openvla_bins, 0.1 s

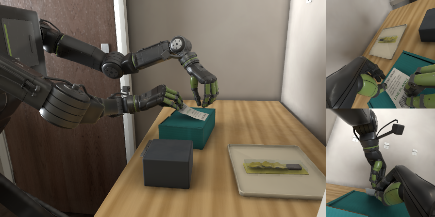R 55 -21 894, 88 34 34, 48 -69 -54, 0, tips 15 38 124, 21 49 125, 4 51 125, -13 50 121, -28 49 109. L 136 -20 883, 5 97 26, -70 -15 70, 8, tips 15 -35 125, 21 -58 126, 4 -58 125, -13 -59 121, -28 -61 109. Base. Camera 347, -3 -96 -28

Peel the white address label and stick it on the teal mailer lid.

127 133 130 128 128 128 0 128 128 128 128 128 128 128 128 128 128 128 128 128 128 128 127 134 126 128 128 128 21 128 128 128 128 128 128 128 128 128 128 128 128 128 128 128 128 128 128
